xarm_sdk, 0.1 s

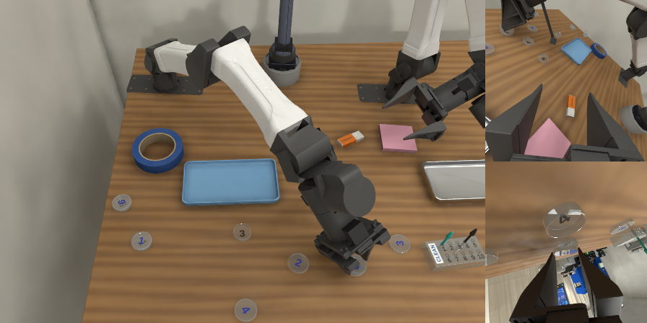R 542 132 21, 45 56 -70, -62 76 20, 38. L 272 230 116, 36 -83 -42, -81 -50 31, 75. Camera 862 -50 702, -62 -4 -78, -6 100 0
right.set_servo_cartesian([542.3, 132.4, 20.9, 163.8, 43.3, -151.9])
right.set_gripper_position(433)
left.set_servo_cartesian([271.8, 230.0, 115.6, 143.2, -58.7, -25.5])
left.set_gripper_position(850)

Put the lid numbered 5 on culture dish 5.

right.set_servo_cartesian([541.9, 134.4, 21.1, 166.5, 44.0, -150.2])
right.set_gripper_position(410)
left.set_servo_cartesian([271.7, 230.0, 115.6, 143.2, -58.7, -25.5])
